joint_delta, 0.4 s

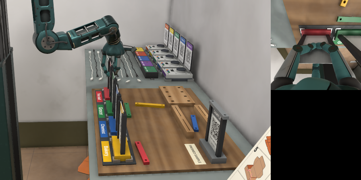R joints -15 -6 114 28 -81 140, 353 132 129, -6 1 -100, -51 -86 3, 0, tips 0 -7 151, 6 3 151, -8 5 153. Torso joints 821. Base. Camera 202 -1348 633, 16 92 -36, 99 -16 5

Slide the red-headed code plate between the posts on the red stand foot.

R501500494500505497502t500499500i501501500m498501500 B500500500
